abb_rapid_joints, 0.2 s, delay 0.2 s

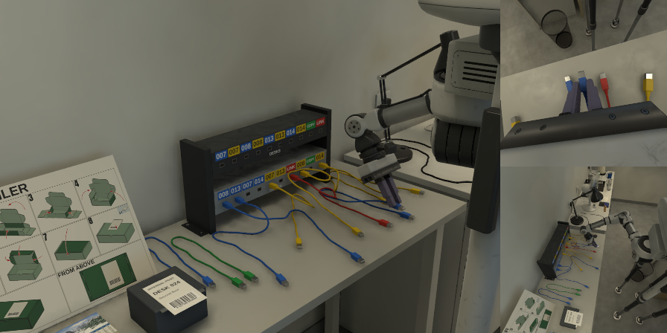R joints 76 93 -114 95 102 -99 -162, 556 -270 817, -57 1 -82, 3 100 -1, 13. Torso joints 665. Camera -183 848 1457, 71 -60 -38, -65 -76 -3
MoveAbsJ [75.7,92.7,-114.0,94.7,101.8,-98.8,-161.6], vmax, fine, tool0;
g_MoveTo 13.0;
Set_torso [664.8];

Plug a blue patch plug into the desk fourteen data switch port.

MoveAbsJ [74.1,93.4,-107.5,82.6,115.6,-102.0,-145.2], vmax, fine, tool0;
g_MoveTo 0.0;
Set_torso [663.7];
